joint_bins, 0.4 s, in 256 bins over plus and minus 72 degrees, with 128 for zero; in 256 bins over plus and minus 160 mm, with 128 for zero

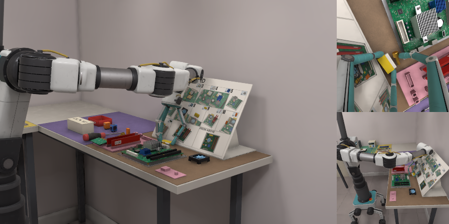R joints 89 21 -85 51 -90 103 85, 632 -119 17, -29 -3 -96, -55 82 14, 49, tips 0 -34 199, 21 12 198, -28 19 199. Torso joints 267. Base. Camera -540 -1380 510, 67 71 -21, 73 -69 0

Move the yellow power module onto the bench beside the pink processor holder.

133 132 130 133 130 133 134 50 128 128 128 128 128 128 128 127 128 128 128 128 128
